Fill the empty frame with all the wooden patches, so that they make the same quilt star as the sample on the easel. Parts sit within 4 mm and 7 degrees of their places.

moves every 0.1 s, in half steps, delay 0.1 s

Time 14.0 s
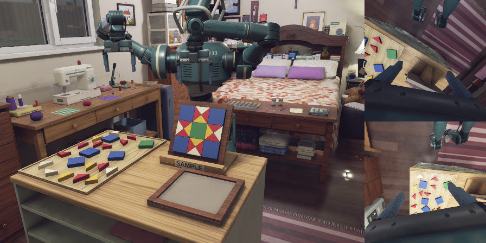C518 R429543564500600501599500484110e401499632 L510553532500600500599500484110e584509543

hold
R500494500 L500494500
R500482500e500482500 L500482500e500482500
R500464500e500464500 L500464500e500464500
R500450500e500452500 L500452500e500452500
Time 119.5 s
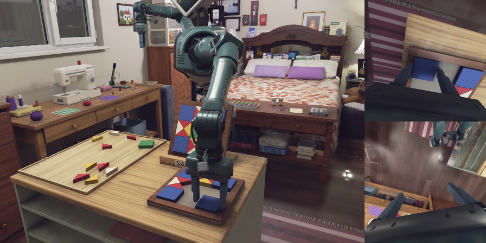C518 R439524684501600500505500400110e500481726 L513609410500600500411500546062e533515471

L441474537500498500500
L421484550e507480505
L412492556e502490502
L409498560
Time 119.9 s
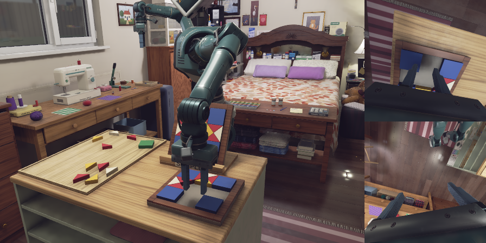C518 R439524685501600500505500400110e500480726 L502603417500600500411500546036e535509473

L407500560500498500500
L407500560
L407500560
L409502560
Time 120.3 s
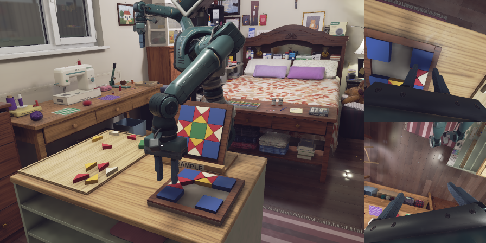C518 R439524685501600500505500400110e500480726 L483603429500600499411500545036e532509472

L407500560502498500500
L407500560
L407500560500498500500
L407500560
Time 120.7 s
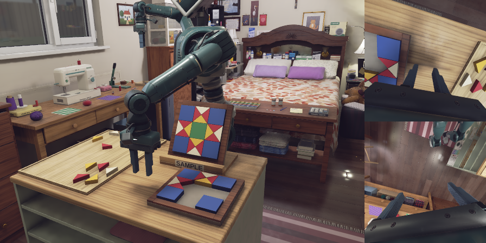C518 R439524685501600500505500400110e500480726 L466603440500600500410500544036e526515470

L407500560
L409500560
L409502560500498500500
L407500560
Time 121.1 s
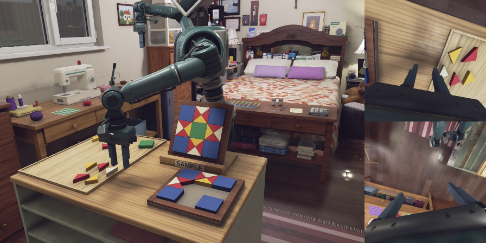C518 R439524684501600500505500400110e500480726 L445603455500600500410500544036e515526470

L407500558e422546518
L410502556
L416506555500498500500
L429514547
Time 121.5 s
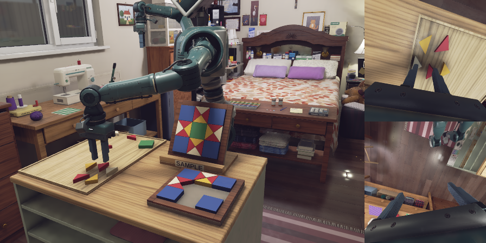C518 R439524684501600500505500400110e500480726 L425603467500600500410500543036e499536473

L445520536
L466524521
L484522512
L495514503
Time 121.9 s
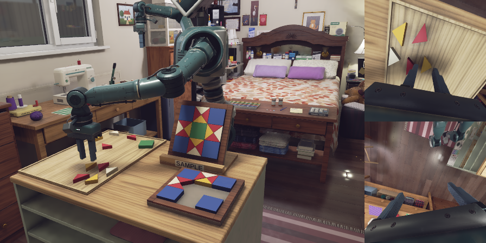C518 R439524685501600500505500400110e500480726 L414606475501600500409500542036e488542479

L500506500500498502500
hold
hold
L498510500
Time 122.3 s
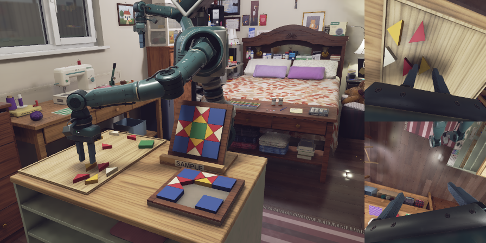C518 R439524684501600500505500400110e500480726 L413608475500600500409500541036e488543479

L498520500
L500518500
L500510500500500500486
L500504500
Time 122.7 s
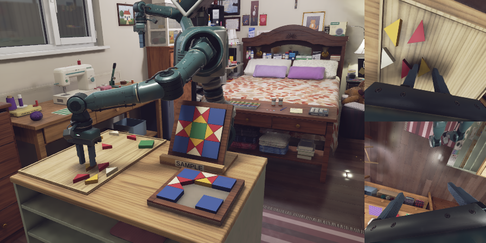C518 R439524684501600500505500400110e500480726 L413611475500600500409500541036e487544480

L500504500
hold
hold
L500502500500500500494
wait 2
L500484500
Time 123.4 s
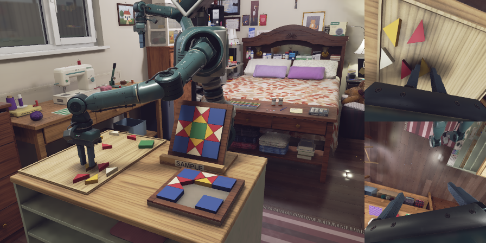C518 R439524685501600500505500400110e500480726 L413612475500600500409500541027e487544480

L504464499
L522448489
L546448477
L573462465500502500500
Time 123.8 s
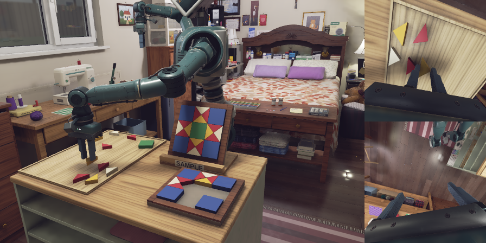C518 R439524685501600500505500400110e500480726 L414605474500600500409500541027e490541478

L590480458
L599492453
L601498452
L601500454500502498500
